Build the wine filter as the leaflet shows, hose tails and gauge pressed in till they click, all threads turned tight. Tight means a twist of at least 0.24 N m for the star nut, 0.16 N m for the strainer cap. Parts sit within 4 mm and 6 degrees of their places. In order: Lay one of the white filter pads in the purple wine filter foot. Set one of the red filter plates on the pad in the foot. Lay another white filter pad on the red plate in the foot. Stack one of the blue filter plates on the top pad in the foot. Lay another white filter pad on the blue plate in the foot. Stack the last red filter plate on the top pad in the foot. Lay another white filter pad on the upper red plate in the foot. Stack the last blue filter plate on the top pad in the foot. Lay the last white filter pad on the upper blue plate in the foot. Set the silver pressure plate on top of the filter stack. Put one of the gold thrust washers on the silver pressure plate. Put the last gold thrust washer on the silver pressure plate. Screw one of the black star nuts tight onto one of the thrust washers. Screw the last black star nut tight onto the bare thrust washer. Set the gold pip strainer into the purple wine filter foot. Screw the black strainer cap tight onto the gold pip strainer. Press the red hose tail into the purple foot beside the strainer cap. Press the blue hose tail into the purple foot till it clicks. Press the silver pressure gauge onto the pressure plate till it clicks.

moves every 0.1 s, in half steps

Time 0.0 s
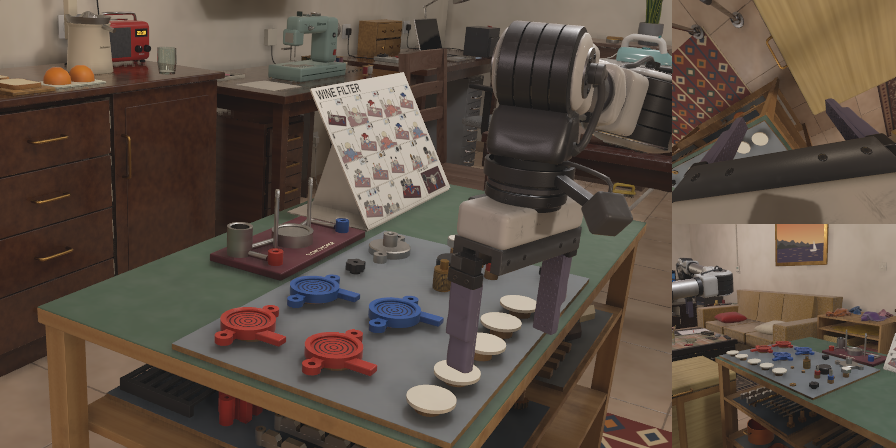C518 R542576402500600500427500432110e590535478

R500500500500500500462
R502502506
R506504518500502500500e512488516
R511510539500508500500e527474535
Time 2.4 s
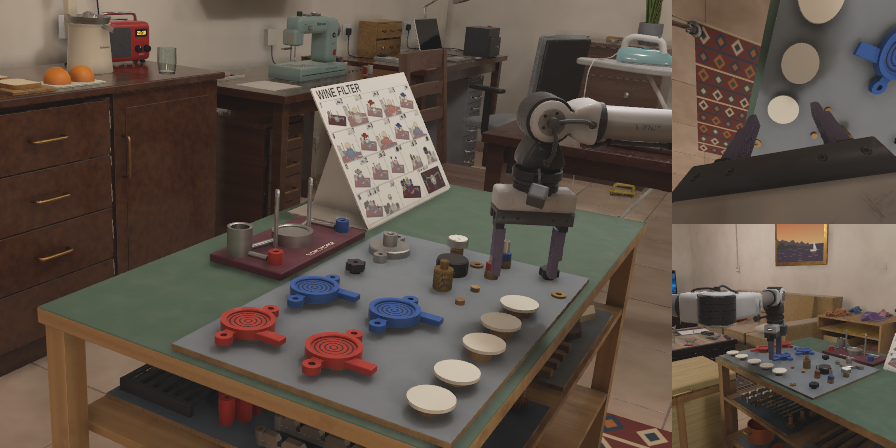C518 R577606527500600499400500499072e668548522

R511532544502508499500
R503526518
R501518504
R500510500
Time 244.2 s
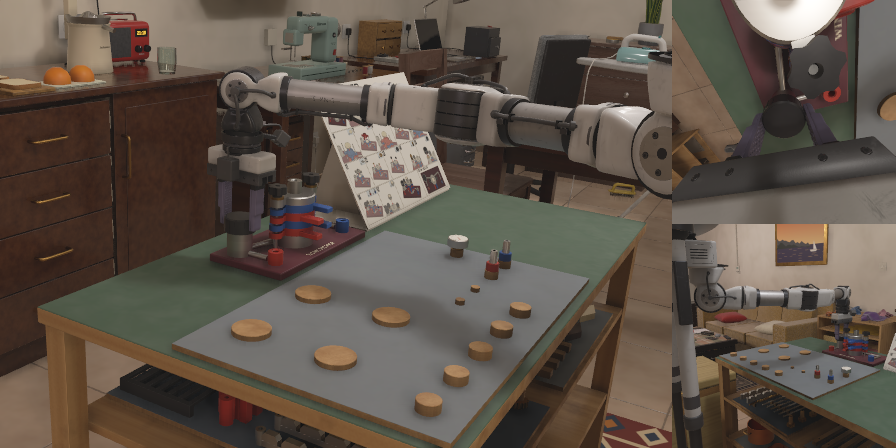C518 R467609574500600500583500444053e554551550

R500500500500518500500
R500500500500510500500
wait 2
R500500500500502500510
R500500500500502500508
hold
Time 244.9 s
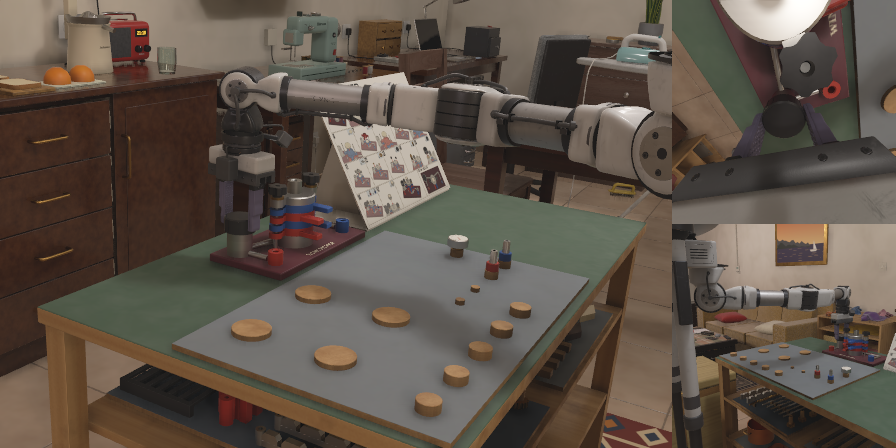C518 R467609574500600500580500440053e554551550

hold
hold
hold
hold
hold
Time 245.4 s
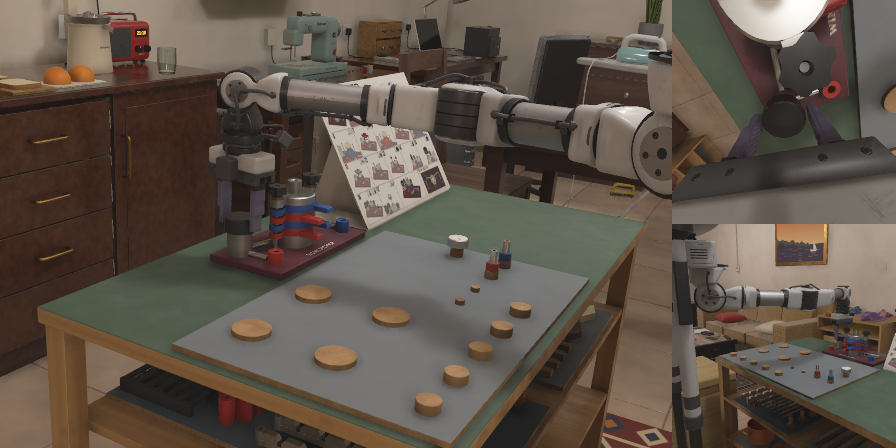C518 R467609574500600500579500439061e554551550

R500488500
R500470500e500492500
R506438499
R517416498500500500467
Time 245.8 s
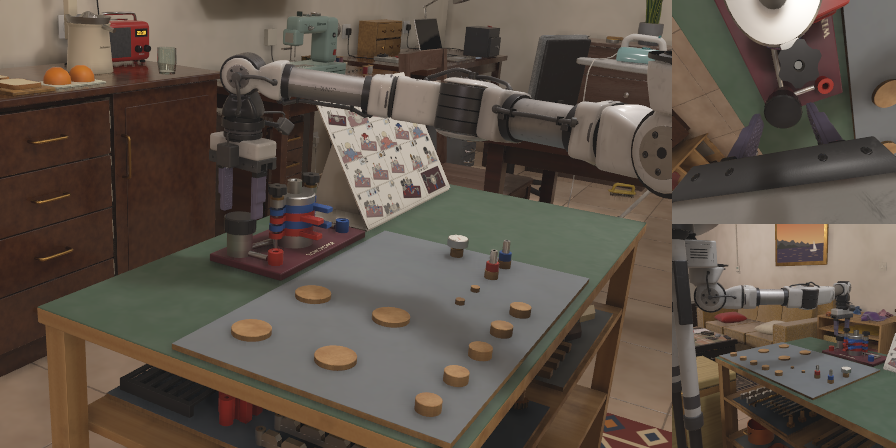C518 R467601574500600500579500439061e554549550

R546404498500498500500
R580412496
R613450494500496500500
R631490490499494498500
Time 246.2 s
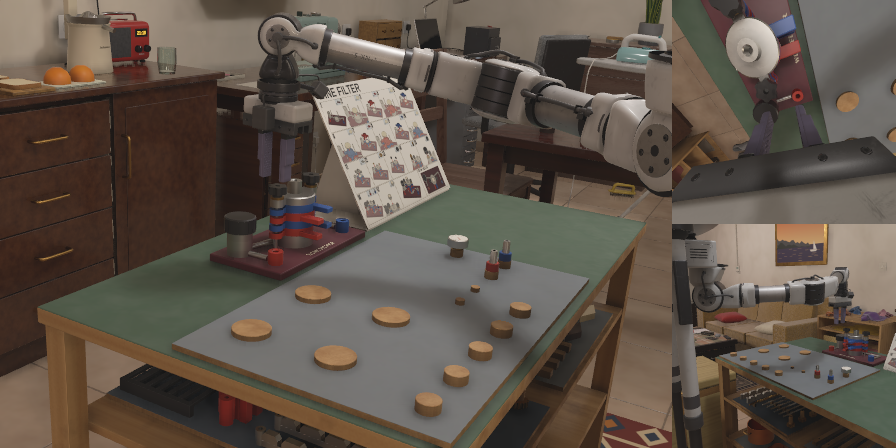C518 R484587573499600501581501441028e570543560

R642516489499494498500e644512552
R644524488e646506539
R644526488499496498500e646508526
R644528488497494499500
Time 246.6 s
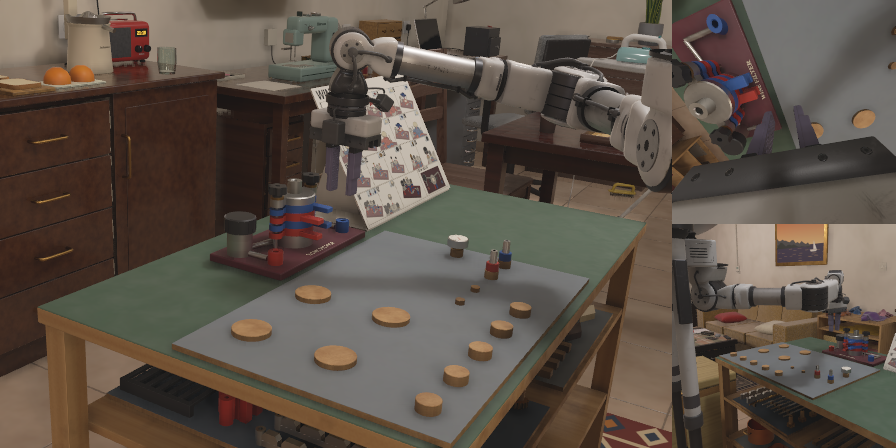C518 R512591571499600501583501444028e599545568

R642528489
R642526489497496499500
R642526489498494496500
R642526489
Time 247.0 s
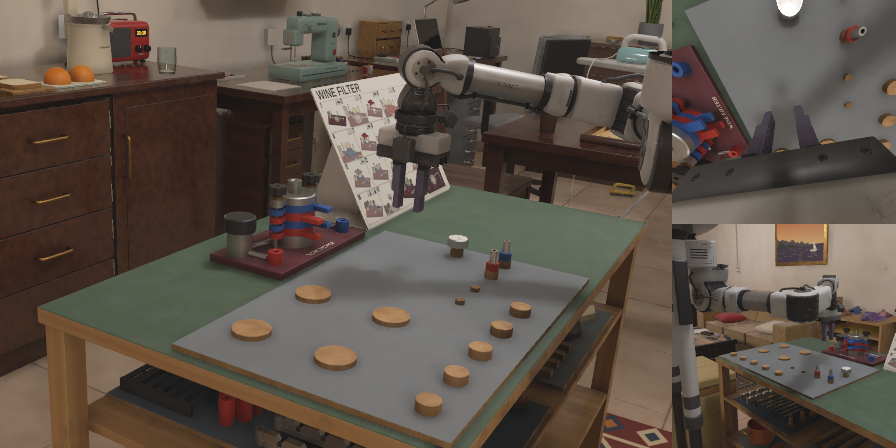C518 R540596569500600501585500447028e627549566

R644526488499496498500
R641526488497496499500e640528443
R629526490497494499500e625528437
R610528493
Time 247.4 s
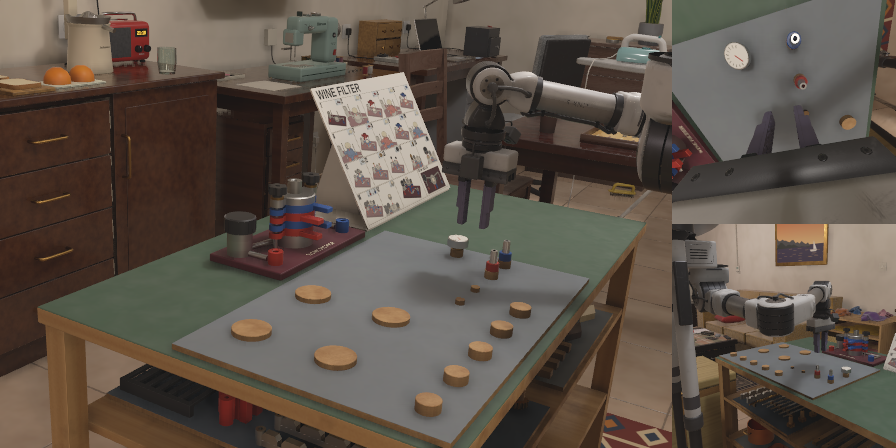C518 R564600567500600500586500449028e653554556

R574530494
R541532496500498500500
R515526499
R504516500
